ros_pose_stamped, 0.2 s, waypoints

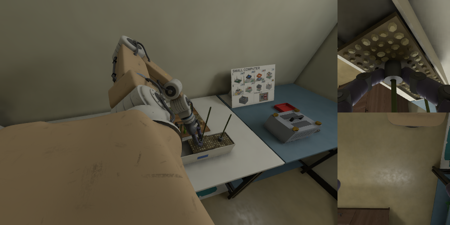R 366 -182 307, 0 0 -100, 0 100 0, 126, tips 0 -74 146, 0 74 147. L 276 408 112, 43 -24 -87, 49 87 0, 15, tips 0 15 146, 0 -16 146. Base. Head 77 40. Camera 38 85 616, 17 74 -65, 97 -23 0
right_pose: {position: {x: 0.3663, y: -0.1815, z: 0.3071}, orientation: {x: 0.000, y: -1.000, z: 0.000, w: 0.001}}
right_gripper: {position: 0.1261}
right_thumb: {thumb_x: 0.0000, thumb_y: -0.0744, thumb_z: 0.1461}
right_index: {index_x: 0.0000, index_y: 0.0737, index_z: 0.1467}
left_pose: {position: {x: 0.2764, y: 0.4084, z: 0.1119}, orientation: {x: 0.243, y: 0.935, z: -0.065, w: 0.249}}
left_gripper: {position: 0.0148}
left_thumb: {thumb_x: 0.0000, thumb_y: 0.0154, thumb_z: 0.1459}
left_index: {index_x: 0.0000, index_y: -0.0160, index_z: 0.1463}
base: {forward: 0.0000, left: 0.0000, turn_left: 0.000}
head: {pan: 1.342, tilt: 0.706}

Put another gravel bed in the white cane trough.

right_pose: {position: {x: 0.3663, y: -0.1815, z: 0.3071}, orientation: {x: 0.000, y: -1.000, z: 0.001, w: 0.001}}
right_index: {index_x: 0.0000, index_y: 0.0736, index_z: 0.1468}
left_pose: {position: {x: 0.2763, y: 0.4086, z: 0.1033}, orientation: {x: 0.243, y: 0.935, z: -0.065, w: 0.250}}
left_gripper: {position: 0.0000}
left_thumb: {thumb_x: 0.0000, thumb_y: -0.0001, thumb_z: 0.1391}
left_index: {index_x: 0.0000, index_y: 0.0067, index_z: 0.1356}
head: {pan: 1.340, tilt: 0.706}
